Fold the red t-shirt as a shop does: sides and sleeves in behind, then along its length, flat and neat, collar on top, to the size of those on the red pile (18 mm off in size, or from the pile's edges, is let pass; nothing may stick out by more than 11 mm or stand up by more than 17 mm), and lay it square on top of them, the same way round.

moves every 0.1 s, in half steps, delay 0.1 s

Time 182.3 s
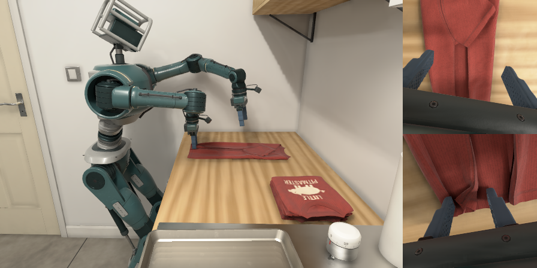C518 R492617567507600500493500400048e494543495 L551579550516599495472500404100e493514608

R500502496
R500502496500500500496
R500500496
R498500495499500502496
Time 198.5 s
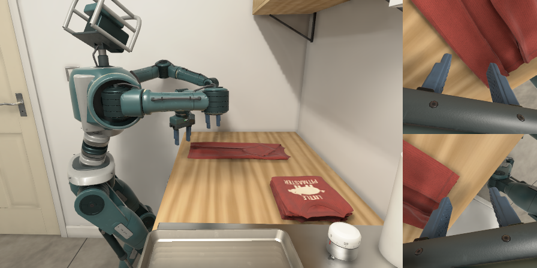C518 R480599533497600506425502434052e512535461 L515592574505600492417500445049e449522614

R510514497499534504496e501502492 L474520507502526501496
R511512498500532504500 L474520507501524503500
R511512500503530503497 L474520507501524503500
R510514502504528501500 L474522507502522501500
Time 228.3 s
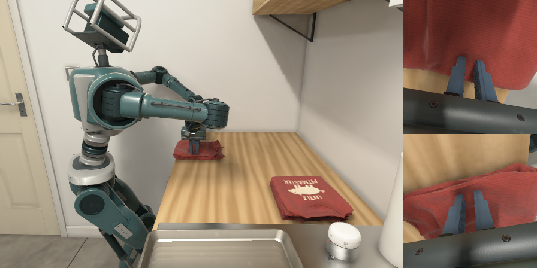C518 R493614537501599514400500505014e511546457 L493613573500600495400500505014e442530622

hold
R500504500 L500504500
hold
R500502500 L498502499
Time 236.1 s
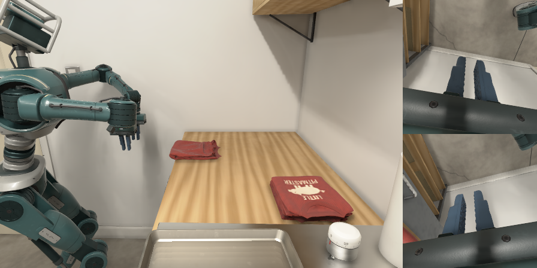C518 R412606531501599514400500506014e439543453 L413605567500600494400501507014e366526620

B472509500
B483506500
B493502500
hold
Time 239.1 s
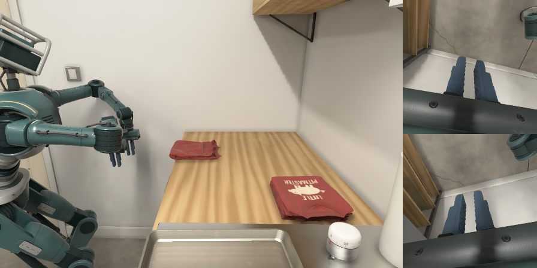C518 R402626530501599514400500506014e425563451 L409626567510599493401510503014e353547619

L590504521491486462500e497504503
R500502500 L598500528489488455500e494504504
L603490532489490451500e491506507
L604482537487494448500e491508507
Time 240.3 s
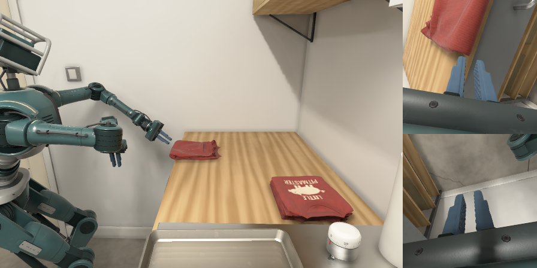C518 R402626530501599514400500506014e425563451 L457613583581546464448585491014e351551621

L489486502496530483500
L481496499496528488500
L478498500497524490500
L477502500498520495500e494508504
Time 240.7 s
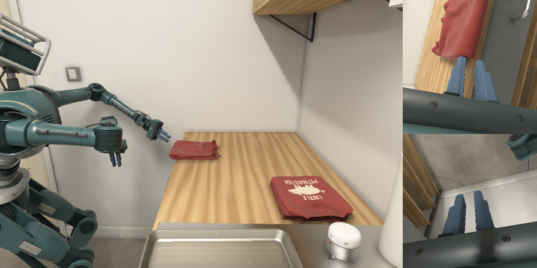C518 R402626530501599514400500506014e425563451 L455611584577535446458591498014e350552622

L481502499499516497500e497508503
L485502499500512500500
L494502500500506500500
L498500499
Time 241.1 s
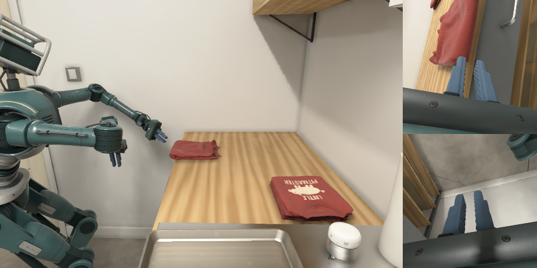C518 R402626530501599514400500506014e425563451 L451611584571533438459591502014e349553622

hold
hold
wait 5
R509498504498502493503 L502500501
R521496508496502488506 L503500499500500500505
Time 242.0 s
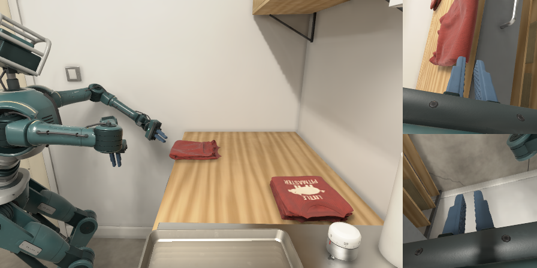C518 R402626530501599514400500507014e425563451 L451611584571533438459591502014e349553622

R528496511494502483500
R533496510494504481504 L503502499500500500508
R536494512493504478500
R540494513492504476505 L503500499500500500505
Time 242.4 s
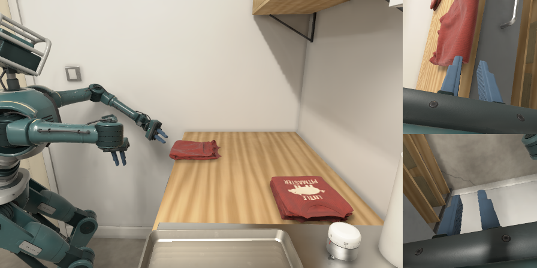C518 R407625532512599510401512508024e425561456 L452611584571533438459591502024e350553622

R542494514491504473500 L503500499
R546492515492504471505 L503502499500500500505
R546490515492504471500 L503502499
R547490516492506469506 L503502497500500500506
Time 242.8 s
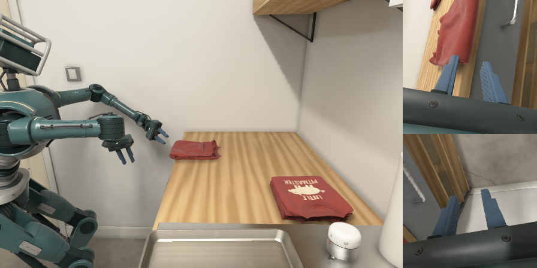C518 R416623534531595503405531510034e424557463 L452612584571533438459591502034e350554622

R551490517490506469500 L503502497
R551490517489506468505 L504502500500500500506
R551488517489506468500 L504500500
R549488516491504467506 L503500497500500500506
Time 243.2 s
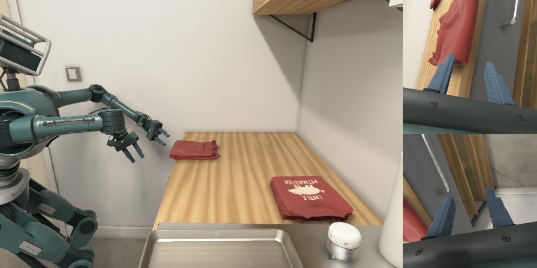C518 R427621538552585494415552510045e422554472 L453612583571533438459591502046e351554621

R549486516491504467500 L503502497
R547486516490506469505 L503502499500500500505
R546488515492506471500 L504502500
R544488514492504471504 L504502500500500500504
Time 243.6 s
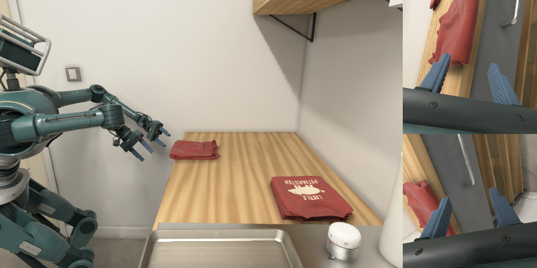C518 R437618541570570486430571508056e419552481 L453612583571533438459591502057e351554621

R541488516491504473500
R537488514492504476503 L503500499500500500503
R534490513494504476500
R531492509493502478503
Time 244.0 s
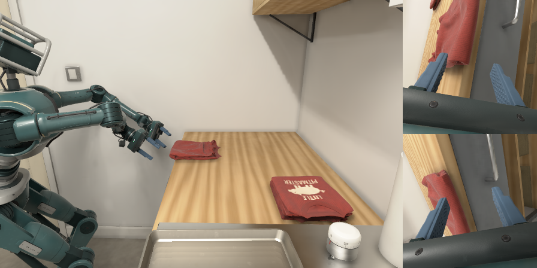C518 R446615544582554479446584505063e415553489 L454613583571533438459591502064e352555620

R526492510494502483500 L501502498
R522492508495502485500
R513496505
L500500500500500500503
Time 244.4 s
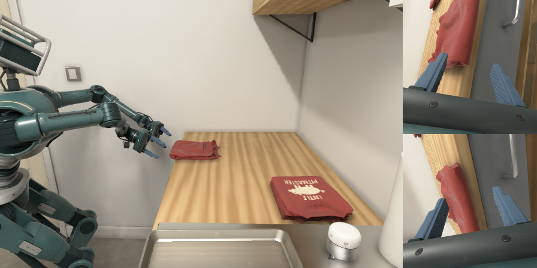C518 R452613546588541475458591502066e412554494 L454613582571533438459591502064e352555620

R500500500500500500500
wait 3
R503502497 L503500497
R508504497 L508502495500500500497
R514506497 L512502492
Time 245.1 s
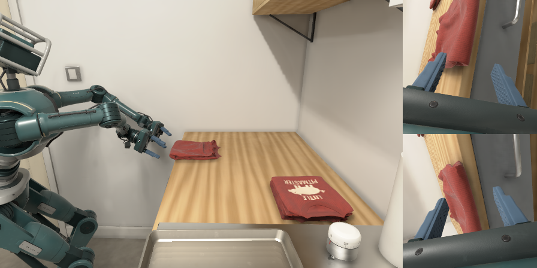C518 R453613546588540475459591502066e412555494 L455613582571533438459591502067e353555620

R517506496501500498497 L514504490
R520506493 L516504487
R522506493 L517504483
R524506494 L518504486
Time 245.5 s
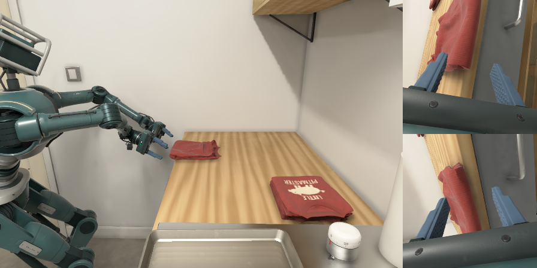C518 R456614545588539475460592502063e413555493 L457614580571533438459591502064e355556618

R522508493 L520504486500500500497
R520506493 L518504487
R517506494500500500497 L516502487
R514504497 L512502492
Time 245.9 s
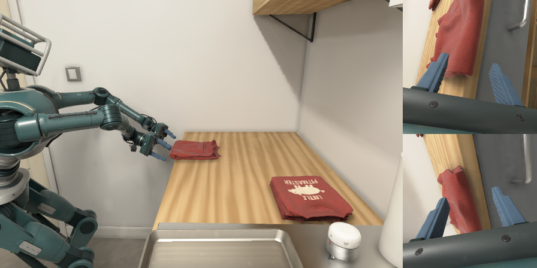C518 R461616543588539475460592502063e414556492 L461614577571533438459591502061e359558615

R510504497 L509502493
R505502498
R503500499
hold
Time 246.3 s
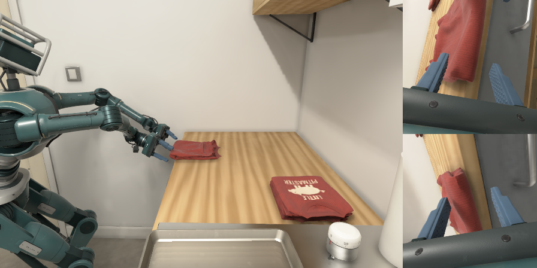C518 R463616542588539475460592502060e414557491 L463615575571533438459591502061e360558613

hold
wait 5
R502502501500500500496 L502504501498502499495
R504504501500500500492 L502510501499502497491
R506506502 L504512500
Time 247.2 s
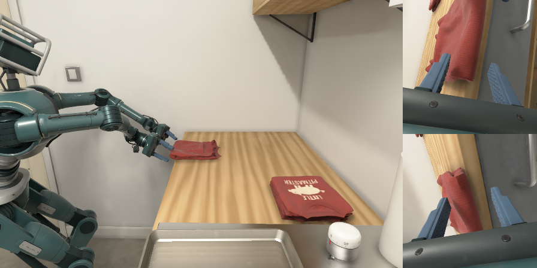C518 R463616542588539475460592502056e414557491 L464615575571532437460591502052e361559613

R506508500500500500496 L505510498500500500496
R509510499 L507510498
R511512500499500502496 L509512499500500500496
R513512500 L511512500
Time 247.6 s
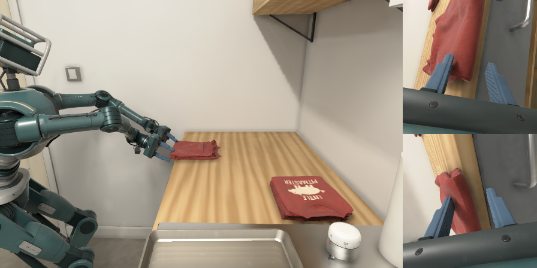C518 R465618542588540475460591502044e414558491 L465618575571532437460592502044e362561612

R513510500500500500494 L511510500500498500494
R513508499 L511508500
R513508499502500501493 L511506500500500500493
R511504500 L509502499
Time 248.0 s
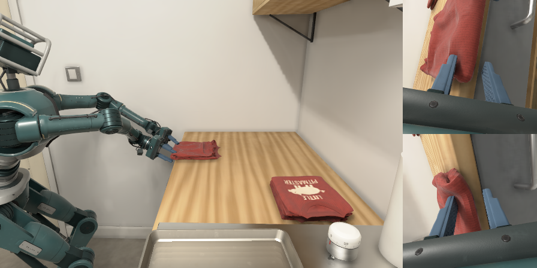C518 R468620542588540475459591502034e413560492 L467620575571532437460592502033e364564609

R506500500500500500493 L506500500502500501493
R504496500 L504496500
R504498500499498502492 L504498500499500502493
R504496500 L504496500
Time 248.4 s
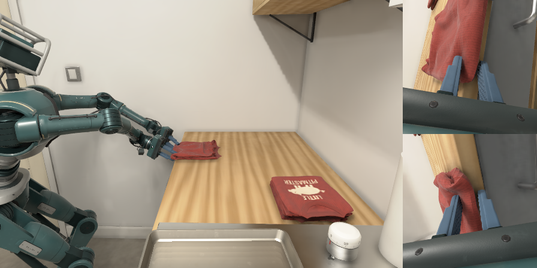C518 R469619542589539475460592502020e413560491 L468619575571532437460592502020e365564608

R504498500501500503493 L504496500499500502493
R504496500 L504494501502500501500
R504496500499500502494 L504496501502500501494
R504496500499500502494 L504496501500500500494
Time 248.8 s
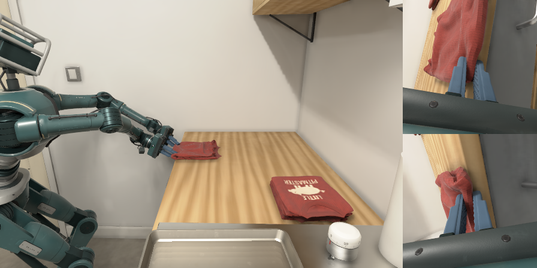C518 R470618542588540475460591502009e414559491 L469617575571532437460592502009e365563608

R502498501 L502498501
hold
R500502500500500500500
hold
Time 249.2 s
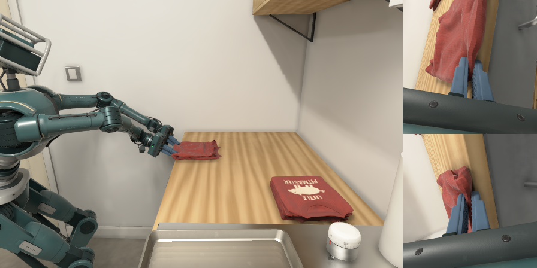C518 R470617542588540475459591502007e414558491 L469616575571532437460592502007e365562608

L502500501
hold
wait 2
R500498500 L500498500
R500494500501500503500 L500494500502500501500
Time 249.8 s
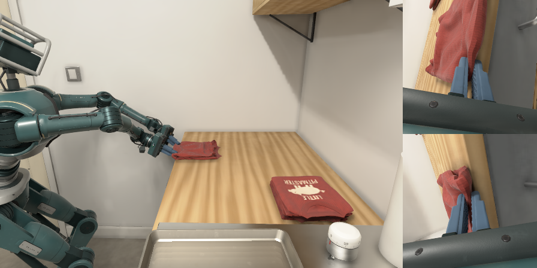C518 R470617542588539475460591502007e414558491 L469616575571532437460592502007e365562607

R503492499 L502490501
R503488499 L502488501
R502484501 L503484499
R502482501499500502500 L502480501
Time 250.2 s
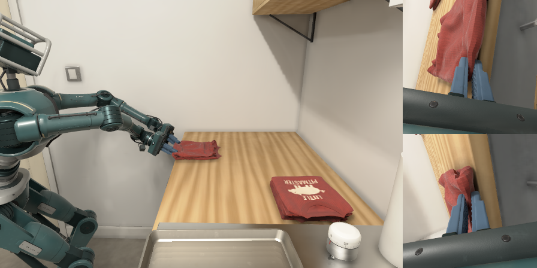C518 R470615542588541475459591502007e414557490 L470614575571533437459591502007e365561608

R503480499 L504478501500498500500
R504476500 L504478500
R504474500499500502500 L504474500
R504470500501500503500 L504472500
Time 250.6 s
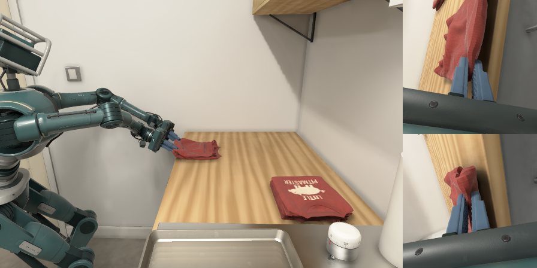C518 R471610542587542475457590502007e415554489 L470609575571533438459591502007e365557608

R504468500501500503500 L504468500e496484505
R504466500500500504500 L504464500e496484505
R506462500 L504462500
R506460500500500504500 L505462498
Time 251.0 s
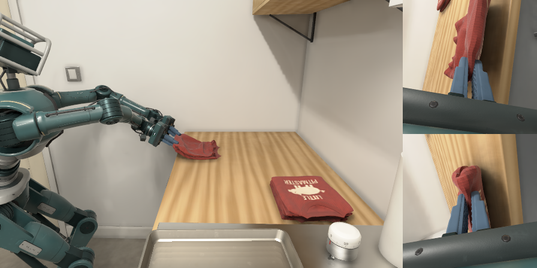C518 R472603542586544475455589502007e416549487 L471602575571533438459591502007e364554609

R506458500500500504500 L506460500
R506456500500500506500 L506456500
R507454498500500506500 L507452498
R510450497500500506500 L508450497
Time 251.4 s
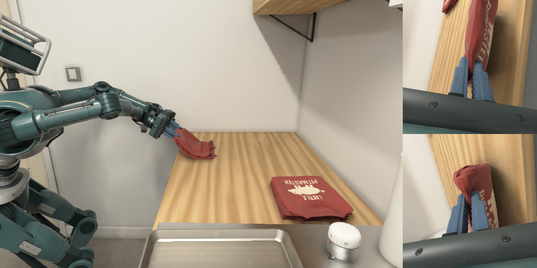C518 R473594542584548475451587503007e416544485 L473593575571533438459591502007e364549609

R510448497500500506500 L510450497e499480497
R510448497499500508500 L509448499
R509448499499500508500 L509448499499500497500
R510448497499500508500 L508450497
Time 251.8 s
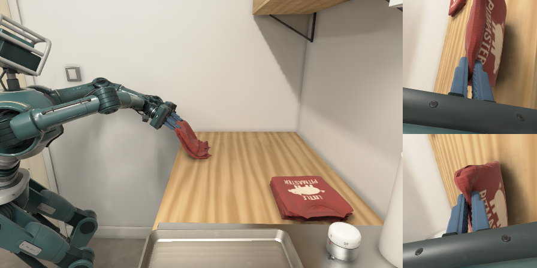C518 R475583541581553475446584502007e416538483 L474583574571533438460591502007e364543608

R510452497499500508500 L508452497
R510454495499500508500 L505454498501500498500
R508456495498498510500 L504456495499498497500
R508458495498496510500 L502460494
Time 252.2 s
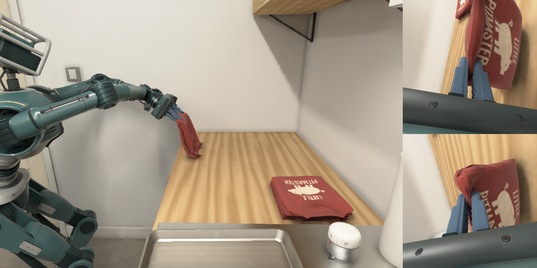C518 R477573541578558475441581502007e415533482 L476573573571532438461592502007e364538607

R509462493498496510500 L503462493499496497500
R507464492498494510500 L501464492499494497500
R508466490499494508500 L499468491499494497500
R508470490499492508500 L497470490498494499500
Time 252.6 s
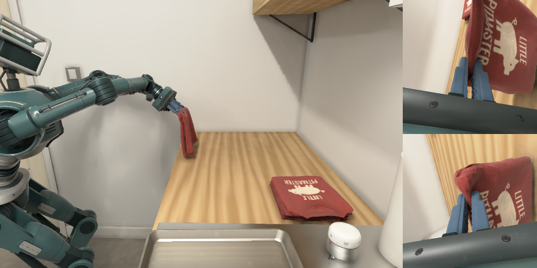C518 R479565539574564477434576499007e415530480 L476565571574530440462592499007e363534607

R508476490499492508500 L499476491498494499500
R507480492499494508500 L499480491
R507486494498496506500 L499486491500496500500
R507488494498496506500 L498488493500496500500
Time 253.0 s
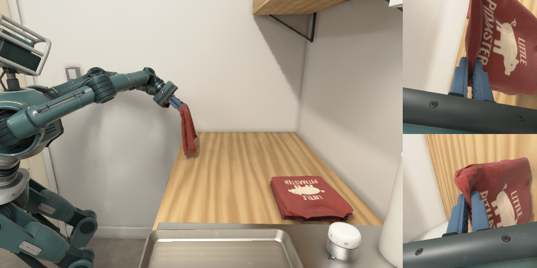C518 R481560537571568480430571495007e415527478 L476560569576529442462593497007e361530607

R505492493499496504500 L498490493
R504494495499496504500 L500494496499498497500
hold
R500498500 L500500500500498500500
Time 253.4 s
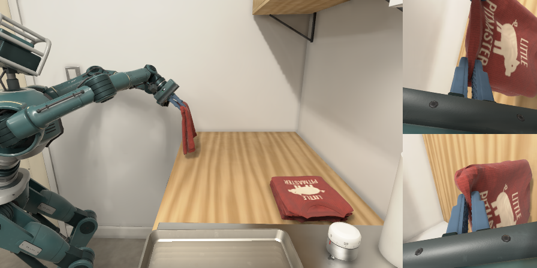C518 R482559536569570482428569493007e415526476 L475558568577529444463593496007e360528606

hold
hold
hold
hold
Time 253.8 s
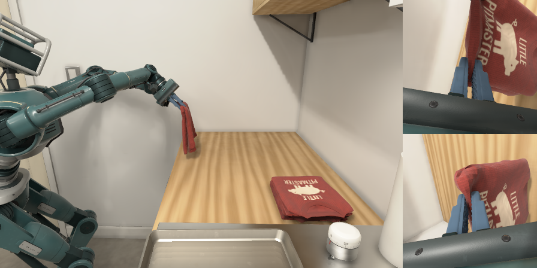C518 R481559536569570482428569492007e415526476 L475558568578529444463593496007e360528606

hold
hold
hold
hold
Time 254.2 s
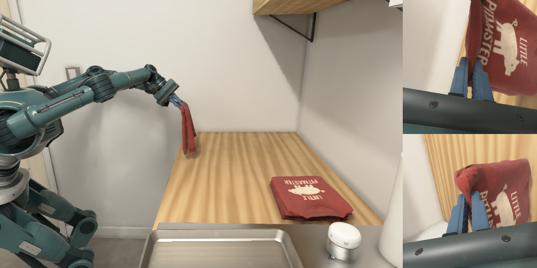C518 R481559536569570482428569492007e415526476 L475558568578529444463593496007e360528606

hold
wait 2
R501496496499498502500 L498496499
R504492495497496501500 L500494496498498499500
R507490492497496503500 L498492493498496499500
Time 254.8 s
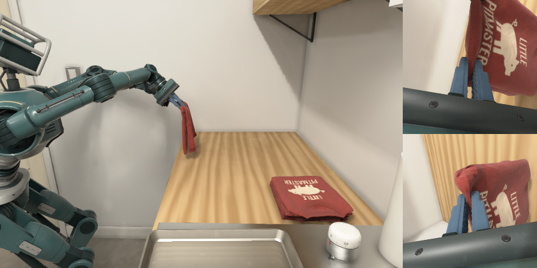C518 R482558535569570482428568491007e415526476 L475558568578529444463593496007e360527606

R508490490498494506500 L497492490498496499500
R509490488498492506500 L498492489498494499500
R509492486496492505500 L499492485498492499500
R509492486495492507500 L498492482498492499500
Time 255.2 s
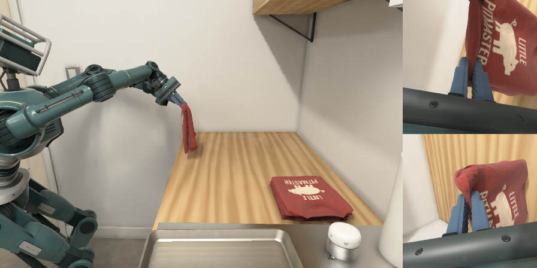C518 R483556533567572484426566486007e415525474 L475556565580528447463593493007e359526607

R512492485495490509500 L496490482498492499500
R513492483493488508500 L497490480498492499500
R515492482493486508500 L497492475496490499500
R516492480493486508500 L495494473497488497500
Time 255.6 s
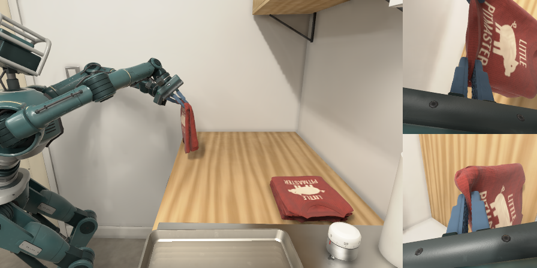C518 R486555530564576486423560478007e416525472 L474554561583527452464593490007e358524606

R516492480491486507500 L495492473499488497500
R516492480491484507500 L495490473498488499500
R516494480491484507500 L496492471498486499500
R516494480491484507500 L498494471498486499500
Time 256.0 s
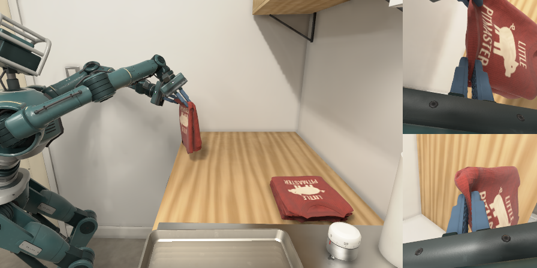C518 R489553526560579488423554466007e416525470 L473553555587526459466593485007e358522605

R515494482491484507500 L498496471498486499500
R515496482491484507500 L496494471496486500500
R515496482490484505500 L496494471495484502500e509488482
R515496482490484505500 L498494471493484506500e511480472
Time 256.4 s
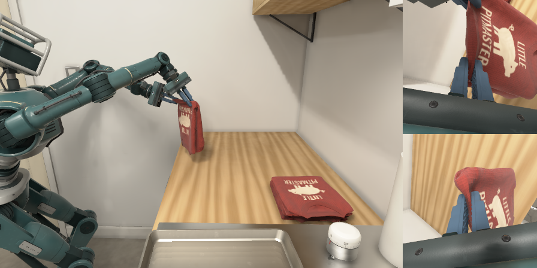C518 R492552522557582490425547453007e417525469 L473552549591525468467592479007e359520602

R515496482490484505500 L499496470492484510500e510472463
R515496482489482507500 L499496470489482513500e508468456
R515496482490482505500 L499494470486482514500
R515496484490482505500 L499494470484482515500
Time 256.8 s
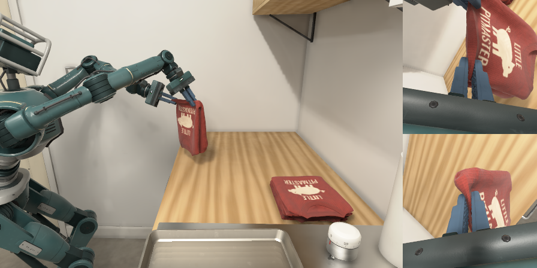C518 R495551518554583491430539441007e417525469 L472551542592531478463587469007e361514595

R516496485488482504500 L499494468481482516500
R515496484488482504500 L499496468478482518500
R515496484489482502500 L501494468476480519500e509484459
R515496482489482502500 L502496467474480518500e514500473
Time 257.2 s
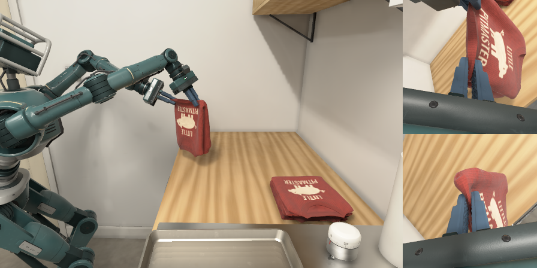C518 R498551515552585491437532429007e417526470 L472550535590540484458577452007e362508584

R515498484489480502500 L500496466471482519500e516508480
R514498486489480502500 L499498468471482519500
R513496483489482500500 L500496466470482517500
R513496483489482500500 L503496465469482514500
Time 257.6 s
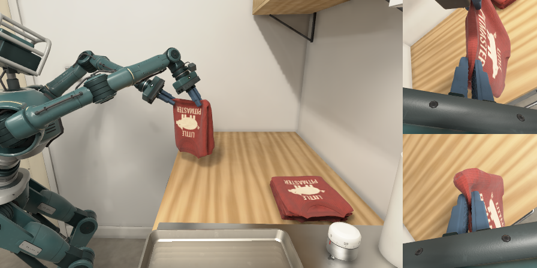C518 R501550511552585492447524418007e417526470 L473549528586550488456559432007e365509578

R513498482489482500500 L502496467470482512500
R513498483491482501500 L502496467472482511500
R511498483491482501500 L502498467470482510500
R511498483489484500500 L503498465471484508500
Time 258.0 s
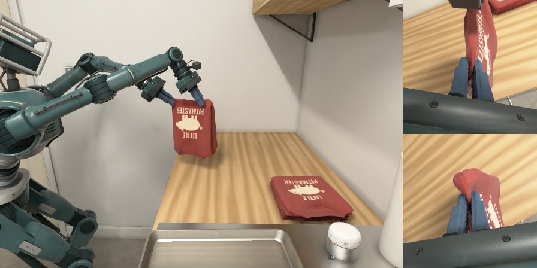C518 R503549508552585493459518411007e417526469 L473548521582555487461538416007e368511573

R511498483489484500500 L502496467469484508500e509504476
R509498482490484498500 L503496465469484508500e507502475
R510498480492484499500 L504496467468484505500
R510498480492484499500 L503498465468484505500
